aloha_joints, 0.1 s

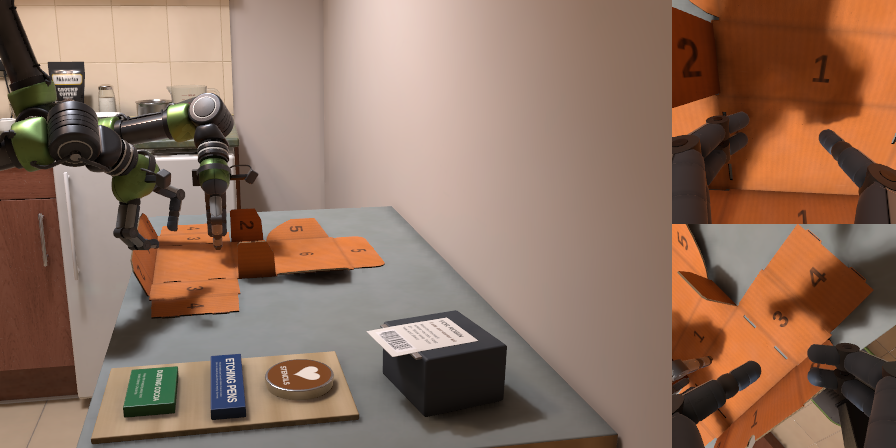R joints 1 -23 127 39 -61 121, 421 -153 94, 31 9 -95, -62 -73 -27, 40, tips 0 -29 129, 12 28 130, -12 28 130. L joints -15 9 92 38 -89 109, 509 37 42, 0 0 -100, 1 -100 0, 70, tips 0 44 146, 12 -42 147, -12 -44 147. Torso joints 658. Base. Camera 523 -1341 444, 15 95 -27, 99 -16 0
[-0.262, 0.165, 1.603, 0.665, -1.550, 1.901, 0.55, 0.000, 0.044, 0.146, 0.012, -0.042, 0.147, -0.012, -0.044, 0.147, 0.018, -0.410, 2.222, 0.680, -1.070, 2.119, 0.32, 0.000, -0.029, 0.129, 0.012, 0.028, 0.130, -0.012, 0.028, 0.130, 0.658, 0.000, 0.000, 0.000]

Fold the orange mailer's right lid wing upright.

[-0.239, 0.350, 1.371, 0.666, -1.511, 1.875, 0.57, 0.000, 0.045, 0.145, 0.012, -0.044, 0.147, -0.012, -0.044, 0.146, 0.092, -0.166, 2.061, 0.804, -1.324, 1.952, 0.32, 0.000, -0.029, 0.130, 0.012, 0.027, 0.130, -0.012, 0.029, 0.131, 0.658, 0.000, 0.000, 0.000]
